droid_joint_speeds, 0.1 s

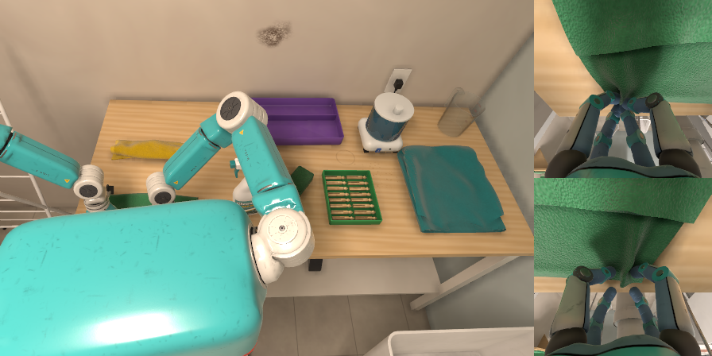R joints 95 15 -111 107 -81 45 64, 244 -6 17, -25 5 -97, -78 -60 17, 32, tips 0 -23 123, 23 0 122, 0 23 123, -23 0 123. L joints 96 38 -123 117 -81 44 30, 282 169 22, -26 4 -97, 57 -80 -18, 0, tips 0 7 117, 12 0 124, 0 -6 125, 0 0 126. Torso joints 555. Base. Camera -204 -152 992, 54 -15 -83, -18 -98 7

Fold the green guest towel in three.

[-0.01, 0.00, 0.00, -0.02, 0.01, 0.01, -0.02, 0.81, 0.000, 0.014, 0.000, -0.013, 0.000, 0.000, 0.000, -0.013, 0.000, 0.013, 0.000, 0.000, 0.00, 0.00, 0.00, 0.00, 0.00, 0.00, 0.00, 1.00, 0.000, 0.000, 0.000, 0.000, 0.000, 0.000, 0.000, 0.000, 0.000, 0.000, 0.000, 0.000, 0.000, 0.000, 0.000, 0.00]
